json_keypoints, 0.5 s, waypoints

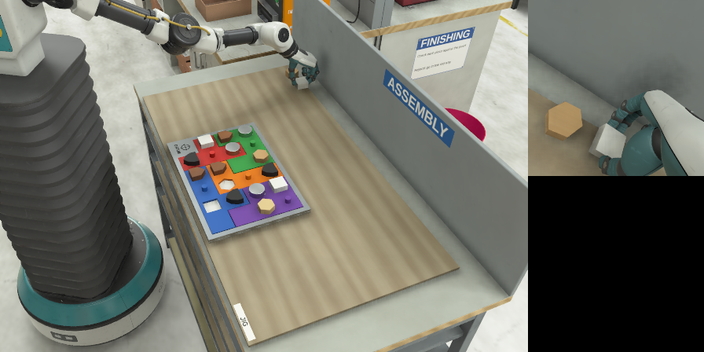R 384 -764 34, 0 0 -100, 49 -87 0, 35, tips 15 18 124, 24 68 125, 7 68 125, -10 40 60, -21 40 54. Base. Camera -1160 -918 1021, 72 13 -68, 18 -98 0
{"arm": {"points": [384.4, -764.0, 154.2, 370.8, -739.9, 34.3, 397.8, -787.3, 34.1], "thumb": [14.7, 18.4, 124.5], "index": [23.9, 67.8, 125.3], "middle": [6.6, 68.0, 125.2], "ring": [-9.8, 40.3, 60.0], "little": [-20.7, 39.7, 54.3]}, "base": [0.0, 0.0, 0.000]}

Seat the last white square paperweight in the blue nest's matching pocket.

{"arm": {"points": [383.4, -763.0, 155.4, 373.5, -745.4, 35.4, 393.1, -779.8, 35.3], "thumb": [15.8, 33.3, 122.2], "index": [22.8, 59.9, 123.5], "middle": [5.7, 61.9, 123.3], "ring": [-9.7, 41.9, 56.4], "little": [-21.1, 40.7, 52.0]}, "base": [0.0, 0.1, 0.000]}
